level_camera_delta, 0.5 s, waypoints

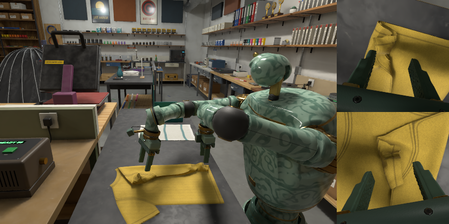R -91 465 695, -21 97 -11, -48 -1 88, 60. L 169 462 755, 0 100 -1, 10 -1 -100, 51. Base. Camera 1349, 1 32 95, 100 -2 0

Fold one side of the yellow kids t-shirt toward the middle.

R500541488500500500509 L498538515500499500519 B500500500
